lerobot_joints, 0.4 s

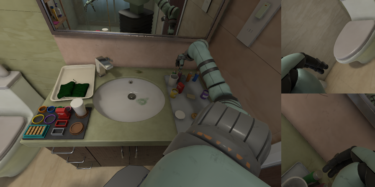R joints -4 56 40 86 70 -90 40, 343 -703 148, 0 1 -100, 75 -66 0, 33, tips 12 16 104, 18 62 106, 3 62 106. L joints 119 77 -146 135 -164 69 -67, 399 327 138, 0 0 -100, -87 -50 0, 81, tips 13 10 103, 18 -89 104, 3 -90 105. Torso joints 275. Base. Head -46 45. Camera 96 -60 600, 42 -51 -75, -72 -69 7
{"right_j1.pos": -3.8, "right_j2.pos": 56.1, "right_j3.pos": 40.0, "right_j4.pos": 85.5, "right_j5.pos": 70.1, "right_j6.pos": -89.8, "right_j7.pos": 39.8, "right_grip.pos": 41, "right_thumb_x.pos": 12.1, "right_thumb_y.pos": 16.5, "right_thumb_z.pos": 104.5, "right_index_x.pos": 17.7, "right_index_y.pos": 61.9, "right_index_z.pos": 105.6, "right_middle_x.pos": 3.0, "right_middle_y.pos": 62.5, "right_middle_z.pos": 105.6, "left_j1.pos": 119.5, "left_j2.pos": 77.1, "left_j3.pos": -146.5, "left_j4.pos": 135.5, "left_j5.pos": -164.1, "left_j6.pos": 68.8, "left_j7.pos": -67.3, "left_grip.pos": 100, "left_thumb_x.pos": 12.7, "left_thumb_y.pos": 10.3, "left_thumb_z.pos": 103.3, "left_index_x.pos": 17.8, "left_index_y.pos": -89.0, "left_index_z.pos": 104.3, "left_middle_x.pos": 3.4, "left_middle_y.pos": -89.5, "left_middle_z.pos": 105.3, "t1.pos": 274.7, "forward.pos": 0.0, "left.pos": 0.0, "turn_left.pos": 0.0, "pan.pos": -46.2, "tilt.pos": 44.9}

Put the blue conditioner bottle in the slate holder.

{"right_j1.pos": -3.0, "right_j2.pos": 60.2, "right_j3.pos": 44.1, "right_j4.pos": 69.2, "right_j5.pos": 63.2, "right_j6.pos": -84.2, "right_j7.pos": 39.5, "right_grip.pos": 41, "right_thumb_x.pos": 12.2, "right_thumb_y.pos": 16.2, "right_thumb_z.pos": 104.5, "right_index_x.pos": 17.7, "right_index_y.pos": 61.4, "right_index_z.pos": 105.6, "right_middle_x.pos": 3.0, "right_middle_y.pos": 62.5, "right_middle_z.pos": 105.5, "left_j1.pos": 119.5, "left_j2.pos": 77.0, "left_j3.pos": -146.4, "left_j4.pos": 135.4, "left_j5.pos": -164.1, "left_j6.pos": 68.8, "left_j7.pos": -67.3, "left_grip.pos": 100, "left_thumb_x.pos": 12.7, "left_thumb_y.pos": 10.3, "left_thumb_z.pos": 103.3, "left_index_x.pos": 17.8, "left_index_y.pos": -89.0, "left_index_z.pos": 104.3, "left_middle_x.pos": 3.4, "left_middle_y.pos": -89.5, "left_middle_z.pos": 105.3, "t1.pos": 274.7, "forward.pos": -0.1, "left.pos": 0.2, "turn_left.pos": 0.0, "pan.pos": -46.2, "tilt.pos": 44.9}
